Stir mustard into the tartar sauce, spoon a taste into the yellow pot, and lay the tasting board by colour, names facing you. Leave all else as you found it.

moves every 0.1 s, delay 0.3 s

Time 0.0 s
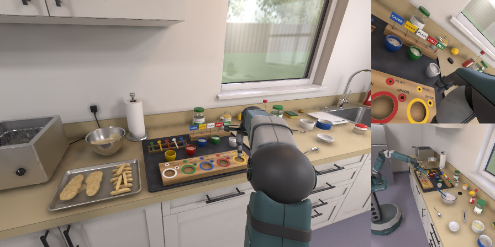C525 R563612423500600500523500597096t515488623i521606624m504606625e540550308 E479525

hold
R500498500
R500495500e500495500
R500490500e500489500
R500484500e500483500
R500479500e500480500
R500475500e500478500
R500473500e500478500
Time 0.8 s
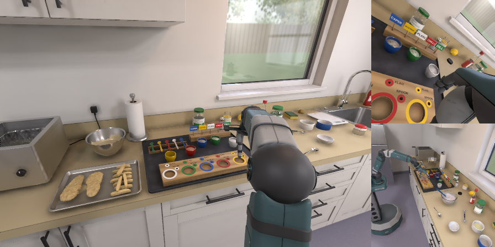C525 R563612423500600500523500597096t515488623i521606624m504606625e540550308 E479525

R500475500e500478500
R500478500e500478500
R500479500e500478500
R500478500e500478500
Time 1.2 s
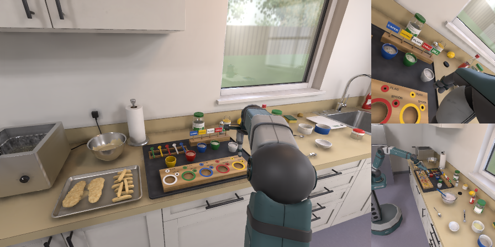C525 R563610423500600500523500597096t515488623i521606624m504606625e540550308 E479525

R500479500e500478500
R500478500e500478500
R500478500e500478500
R500478500e500478500
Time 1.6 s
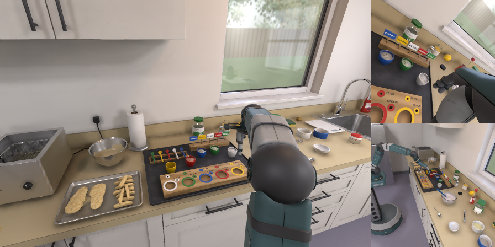C525 R563610423500600500523500597096t515488623i521606624m504606625e540550308 E479525

R500478500e500478500
R500478500e500478500
R500478500e500478500
R500478500e500478500
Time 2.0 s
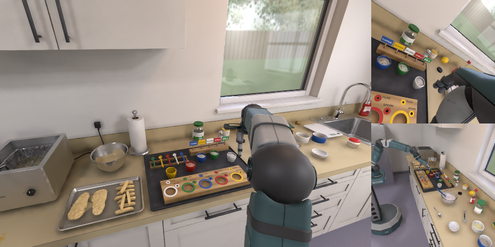C525 R563610423500600500523500597096t515488623i521606624m504606625e540550308 E479525

R500479500e500478500
R500479500e500478500
R500479500e500478500
R500479500e500478500
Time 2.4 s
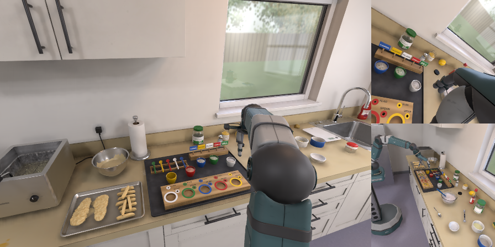C525 R563610423500600500523500597096t515488623i521606624m504606625e540550308 E479525

R500478500e500478500
R500480500e500478500
R500483500e500478500
R500489500e500484500
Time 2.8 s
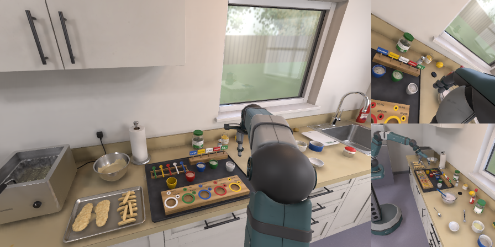C525 R563610423500600500523500597096t515488623i521606624m504606625e540550308 E479525

R500495500e500492500
hold
hold
hold
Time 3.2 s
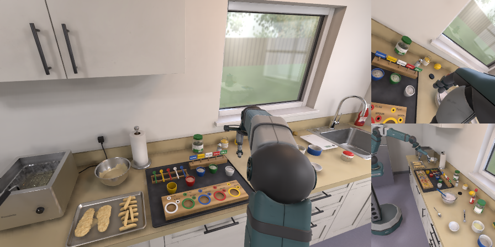C525 R563612423500600500523500597096t515488623i521606624m504606625e540550308 E479525

hold
Ri501500500m501500500
Ri502500500
Rm502500500
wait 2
Ri501500500
hold
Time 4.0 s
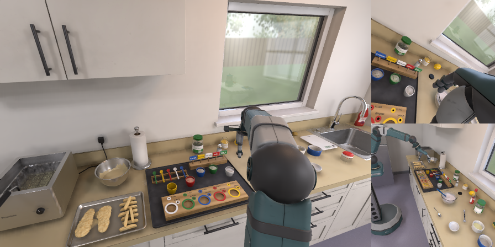C525 R563612423500600500523500597096t515488623i523605624m506606625e540550308 E479525

R500500499t500503501i500496501m500496500
R501500493501500500500t500511501i500485501m500488500
R503499485503501499500t500511501m500488500
R505499470507502498500t500513500i500489500m500488500
R507499456510503497500t500511500i500489500m500488500
R509499445512505497500t500512500i500488500m500488500
R510500442513505496500t500513500i500489500m500488500
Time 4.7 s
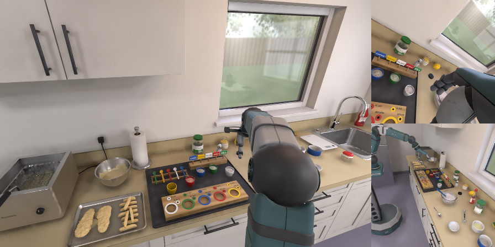C525 R563612420500600502524498597082t515497625i524592626m506596625e540548305 E479525

R510503442513505496500t500511500i500488500m500488500
R510507443512506495500t500510500i500488500m500488500
R510515448510506496500t500509500i500494500m500489500
R509524454507506497500t500509500i500496500m500495500
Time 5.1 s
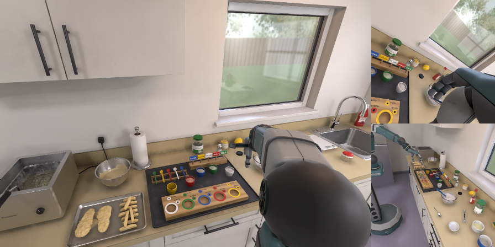C525 R567612401505598519529481594055t515511625i524580626m506582625e535541282 E479525

R507531467505504498500t500503500i500498500m500497500
R504533480503503498500t500503500
R503523491t500503499i500497499m500497499
R502510497t500502500i500500499m500499500
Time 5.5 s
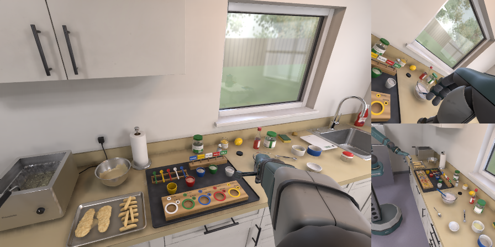C525 R571617381513593533535464587032t515522625i524570626m506569625e528541263 E479525

R501501499500500500500
R500500500i500501500
hold
Ri500500501 E499500
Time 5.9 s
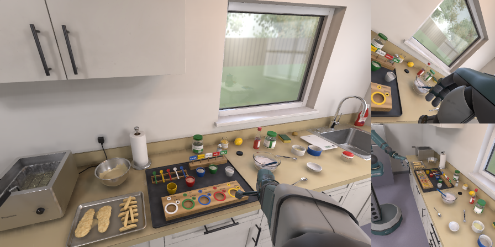C525 R572626375515592536536461585026t515526624i524567625m506567625e528541262 E479525

E486505
E459513
E428523
E409529
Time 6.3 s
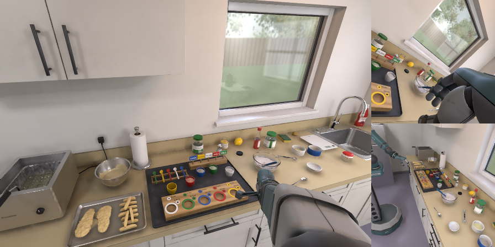C525 R572626375515592536536461585027t515526625i524568625m506568625e528541262 E479525

E413528
E439520
hold
hold
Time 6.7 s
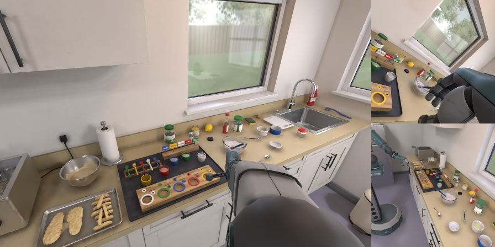C529 R537625387507592538516461591027t515526625i524568626m506568625e520539268 E467529

hold
hold
hold
hold
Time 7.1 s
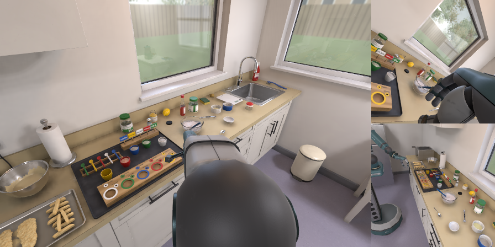C533 R503623392499592539497461592027t515526625i524568626m506568625e511538271 E455533

hold
B500500497
B500500491
B500500482
B500500473
R501500500 B500500466
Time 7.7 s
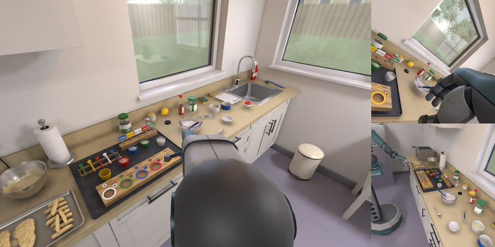C533 R503623392499592539497461592027t515526625i524568626m506568625e511538271 E454533

B500500459
B500500452
R500500500500500500500 B500500446
B500500440
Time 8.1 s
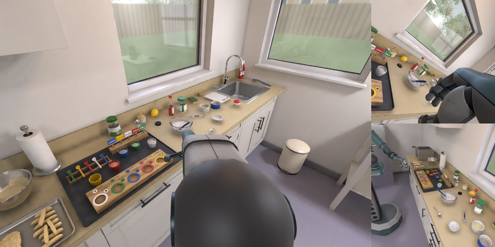C533 R503623392499592539497461592027t515526625i524568626m506568625e511538271 E454533

R501500500 B500500434
B500500428
B500500424
B500500421
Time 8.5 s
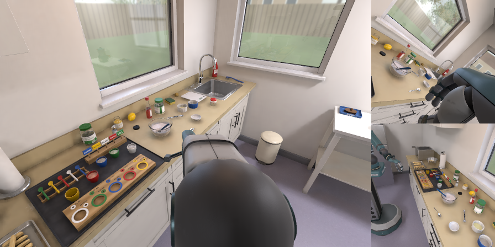C533 R503623392499592539497461592027t515526625i524568626m506568625e511538271 E454533

B500500418
B500500415
B500500412
B500500411
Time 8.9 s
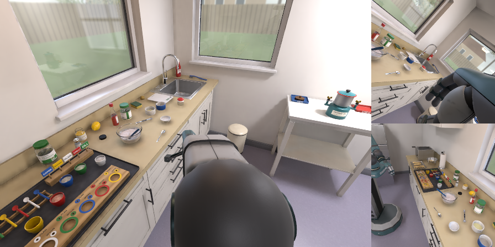C533 R503623392499592539497461592027t515526625i524568626m506568625e511538271 E454533

B500500411
B500500411
B500500412
B500500414
